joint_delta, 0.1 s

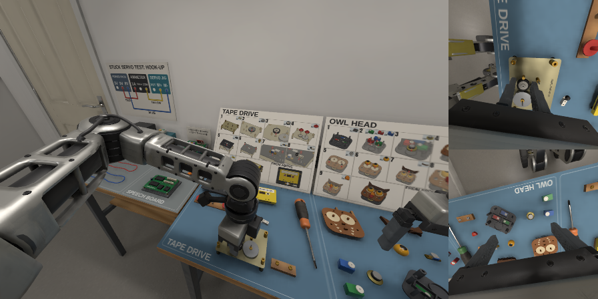R joints 106 66 -98 116 98 -93 50, 384 -281 132, 0 0 -100, 0 100 0, 110. L joints 94 28 -102 118 88 -79 -13, 344 63 38, 0 0 -100, 98 -21 0, 30. Torso joints 355. Base. Camera 126 28 434, 83 27 -49, 31 -95 0

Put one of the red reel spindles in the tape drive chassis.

L506501506502508495499510 B500500500
